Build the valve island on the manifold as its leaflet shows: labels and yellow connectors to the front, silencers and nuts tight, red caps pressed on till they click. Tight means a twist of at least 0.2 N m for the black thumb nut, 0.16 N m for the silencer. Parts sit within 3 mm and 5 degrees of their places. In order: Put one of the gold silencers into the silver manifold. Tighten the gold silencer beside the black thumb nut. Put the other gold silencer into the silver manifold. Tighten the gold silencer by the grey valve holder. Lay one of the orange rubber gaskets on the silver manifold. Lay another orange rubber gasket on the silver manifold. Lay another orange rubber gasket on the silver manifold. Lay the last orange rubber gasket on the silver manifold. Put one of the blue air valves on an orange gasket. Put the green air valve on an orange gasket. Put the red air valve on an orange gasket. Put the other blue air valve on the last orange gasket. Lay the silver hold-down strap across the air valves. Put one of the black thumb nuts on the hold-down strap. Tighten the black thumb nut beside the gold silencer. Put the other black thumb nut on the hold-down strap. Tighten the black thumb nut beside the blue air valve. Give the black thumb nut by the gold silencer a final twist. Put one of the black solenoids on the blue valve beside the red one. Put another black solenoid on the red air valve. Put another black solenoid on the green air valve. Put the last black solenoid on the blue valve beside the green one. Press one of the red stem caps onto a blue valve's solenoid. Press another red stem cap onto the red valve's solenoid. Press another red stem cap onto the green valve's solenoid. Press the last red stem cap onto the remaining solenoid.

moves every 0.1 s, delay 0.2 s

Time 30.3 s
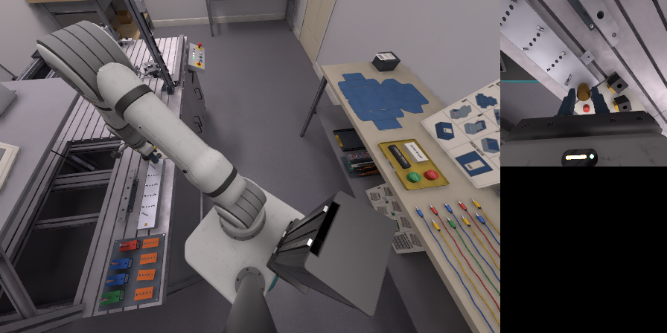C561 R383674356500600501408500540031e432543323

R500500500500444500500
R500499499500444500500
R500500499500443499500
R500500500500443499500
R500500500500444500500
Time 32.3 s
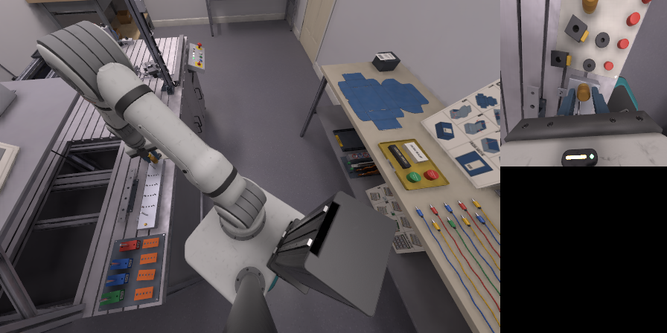C561 R383674356500600500589499546031e432543323

hold
hold
R500500499500501500469
hold
R500500500
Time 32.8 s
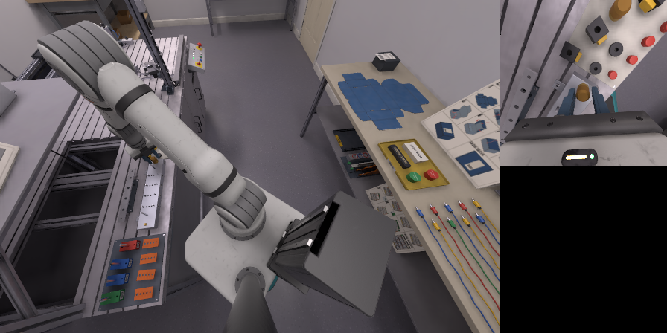C561 R383674356500600500569500572031e432543324

hold
hold
hold
R500500501500522500500
R500500501500545500500
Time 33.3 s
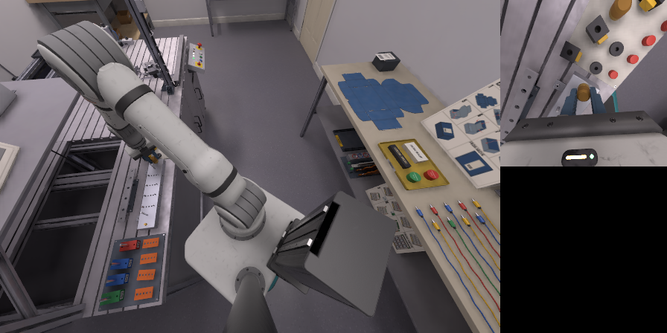C561 R383674356500600500570500572024e432543324

R500499501500556500500
R501499501500557500500
R501499501500557500500
R501499501500557500500
R501499501500557500500
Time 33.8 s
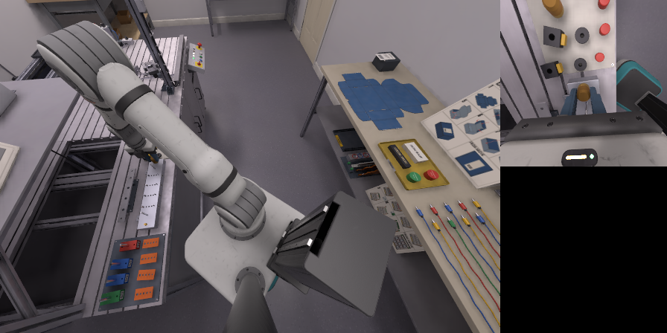C561 R383674356500600501600500498024e432543324

R501499501500557500500
R501499501500557500500
R501499501500557500500
R501499500500557500500
R501499500500557500500
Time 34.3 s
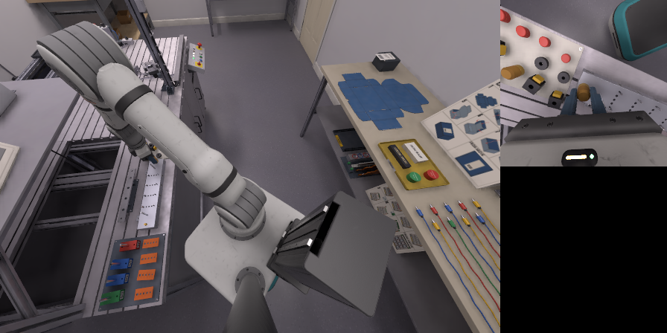C561 R383674356500600501559501419024e432543323

R501499500500557500500
R501499500500557500500
R501499500500557501500
R501499500500557501500
R501499500500556500500
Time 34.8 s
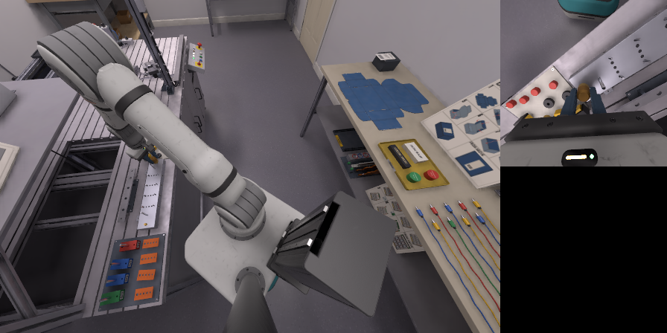C561 R383674356500600501461501408024e431543323

R501499500500556500500
R501499500500557500500
R501499500500557500500
R501499500500556500500
R501499500500556500500
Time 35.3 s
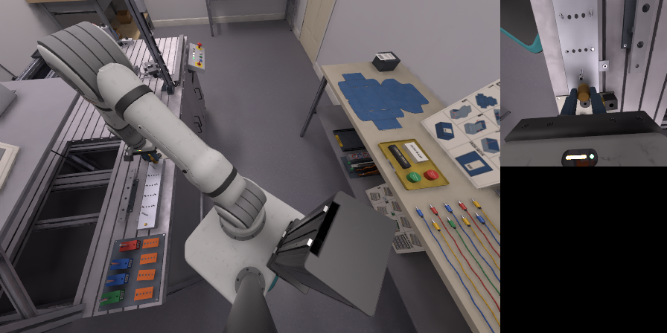C561 R383674356500600501400500496024e432543324

R501499500500556500500
R500498500500556500500
R500498500500556500500
R500498500500556501500
R500498500501556501500
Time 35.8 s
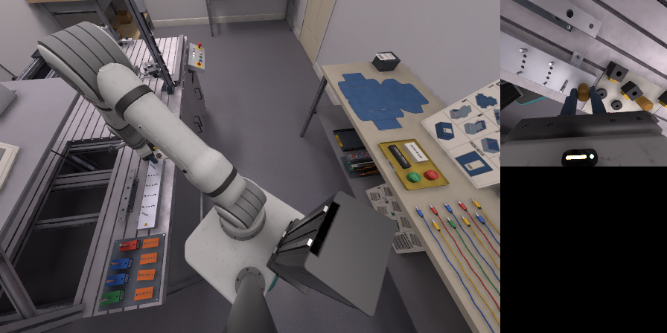C561 R383674356500600500445500583024e432543324

R500498500500554500500
R500498500500543500500
R500498500501528500515
R500498500500514500507
R500498500500505500500
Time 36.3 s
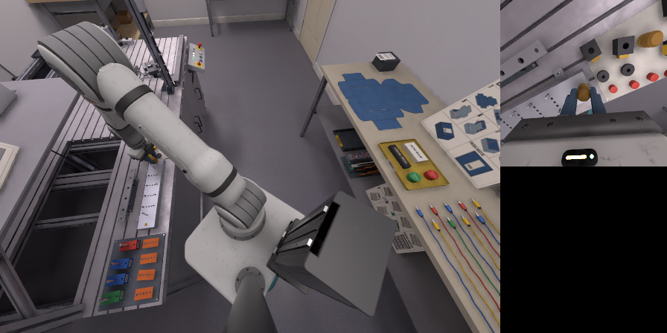C561 R383674356500600500530500595024e432543324

hold
hold
hold
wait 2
R501500500500478500500
R501500500500456500500
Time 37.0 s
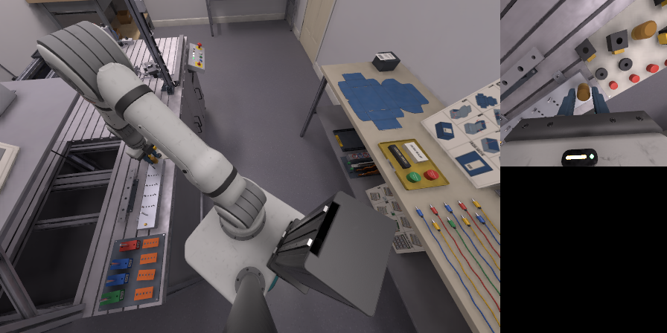C561 R383674356500600501538499593031e432543323

R500500500500446500500
R500500500500445500500
R500500500500445500500
R500500500500446500500
R500499500500446500500
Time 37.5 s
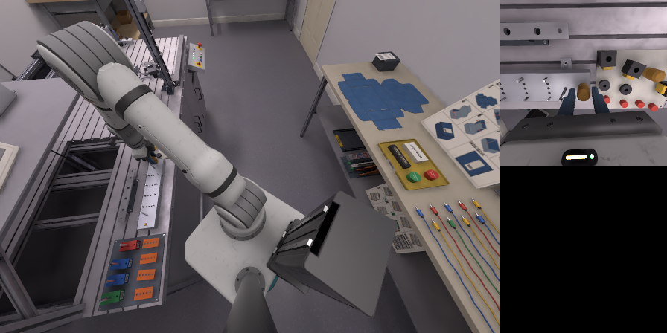C561 R383674356500600501468499595031e432543323

R500499500500446500500
R501500500500445500500
R501500500500445500500
R500500500500446500500
R500500500500446500500
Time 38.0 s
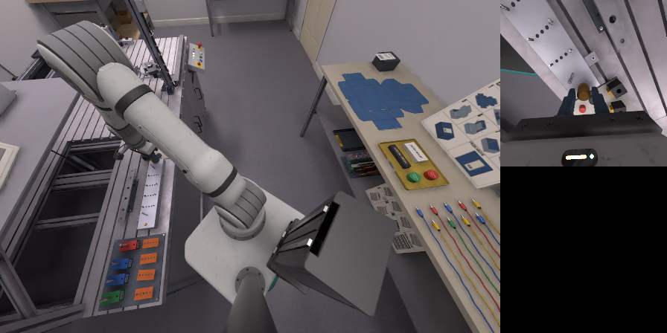C561 R383674356500600501403500525031e432543324

R500500500500445499500
R500500500500445499500
R500499499500446500500
R500499500500446500500
R500499500500445500500
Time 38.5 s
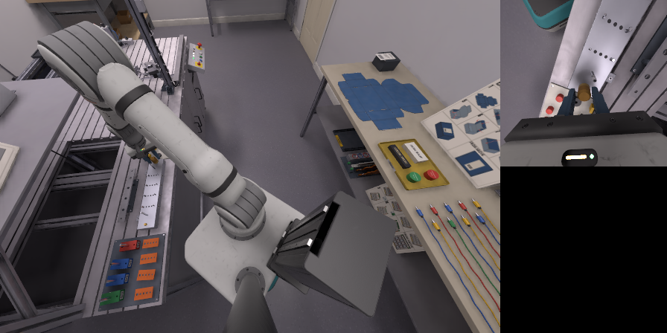C561 R383674356500600500426501432031e431543324

R500500500500445500500
R500500500500446500500
R500500500500446500500
R500500500500445500500
R500500500500448500500
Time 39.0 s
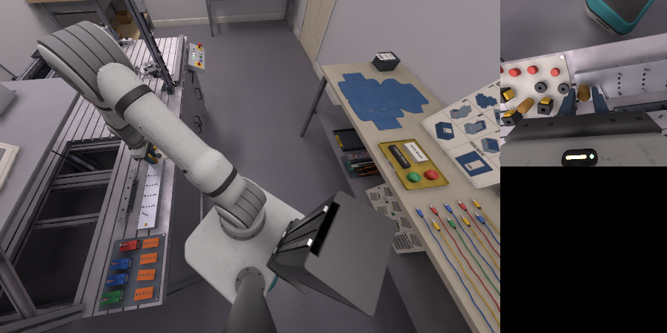C561 R383674356500600500516500401031e432543324

R501500500500461500500
R501501500500475500500
R500501500500488500500
hold
hold
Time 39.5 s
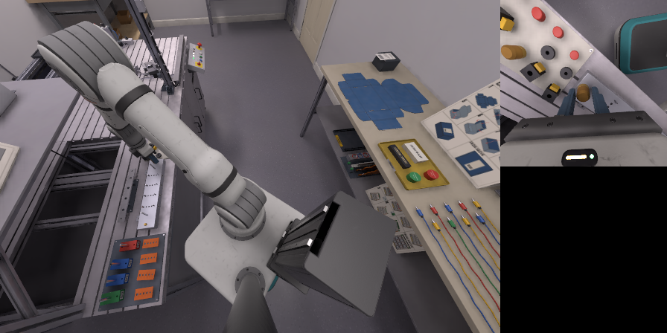C561 R383674356500600500581500442031e431543324

R501500500500500501469
hold
hold
hold
hold
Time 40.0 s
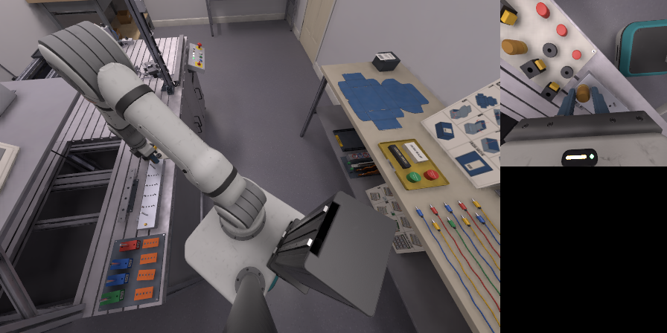C561 R383675356499600500583501445027e432543324

hold
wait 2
R500500499500523499500
R500500499500546499500
R500500499500556500500
R500500499500557500500
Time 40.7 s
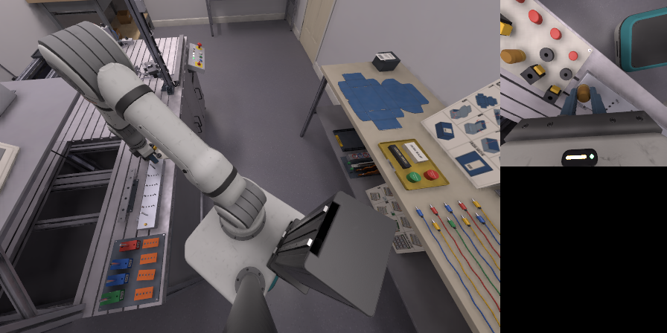C561 R383675356500600501569501428024e431543324

R500500500500556500500
R500499500500556500500
R500499500500557500500
R500499500500557500500
R500499501500556500500
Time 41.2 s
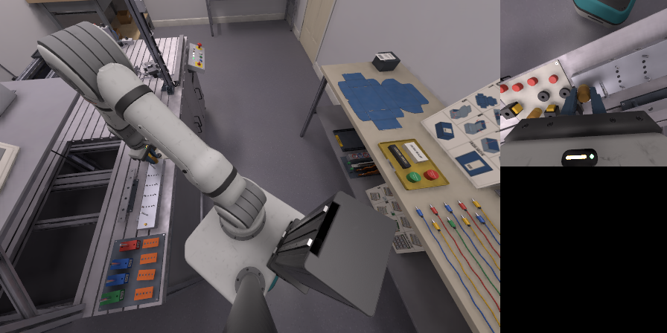C561 R383675356500600501474501403024e431543324

R500499501500556501500
R500499501500557501500
R500499501500557500500
R501499502500557501500
R501499502500556501500
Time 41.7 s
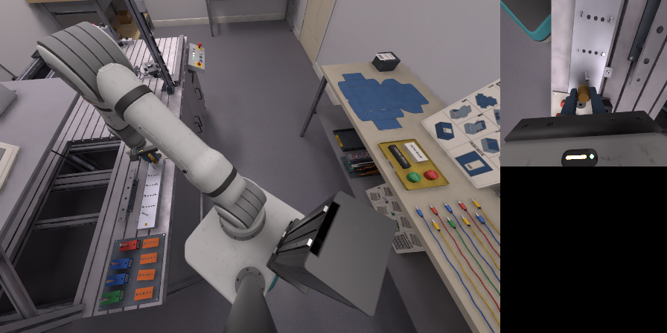C561 R383675356500600501404500473024e431543324

R501499502500556500500
R502499502500557500500
R502499502500557500500
R502499501500556500500
R502499501500551500500
